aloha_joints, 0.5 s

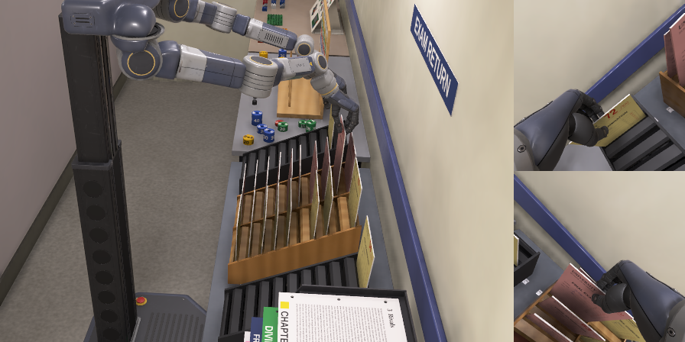R joints -17 76 -93 36 49 -59 58, 633 120 1096, 0 -10 -99, 99 14 -2, 0, tips 15 39 124, 21 53 126, 4 52 124, -12 49 122, -28 49 109. L joints 57 67 -94 57 74 -37 -3, 619 389 1043, 0 0 -100, -99 10 0, 14, tips 15 -32 124, 21 -61 125, 4 -61 125, -13 -62 122, -28 -64 109. Torso joints 823. Base. Camera 422 -1627 2014, -3 85 -53, 100 5 3
[0.992, 1.163, -1.639, 1.003, 1.288, -0.648, -0.056, 0.14, 0.015, -0.032, 0.124, 0.021, -0.061, 0.125, 0.004, -0.061, 0.125, -0.013, -0.062, 0.122, -0.028, -0.064, 0.109, -0.304, 1.326, -1.616, 0.625, 0.864, -1.023, 1.010, 0.00, 0.015, 0.039, 0.124, 0.021, 0.053, 0.126, 0.004, 0.052, 0.124, -0.012, 0.049, 0.122, -0.028, 0.049, 0.109, 0.823, 0.000, 0.000, 0.000]

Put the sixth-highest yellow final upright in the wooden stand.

[0.988, 1.160, -1.665, 0.986, 1.309, -0.623, -0.066, 0.00, 0.015, -0.043, 0.125, 0.021, -0.054, 0.125, 0.004, -0.051, 0.126, -0.013, -0.050, 0.122, -0.028, -0.054, 0.109, -0.200, 1.237, -1.679, 0.729, 0.801, -0.897, 1.132, 0.00, 0.015, 0.050, 0.121, 0.020, 0.044, 0.123, 0.004, 0.051, 0.124, -0.013, 0.048, 0.121, -0.028, 0.049, 0.109, 0.823, 0.000, 0.000, 0.000]
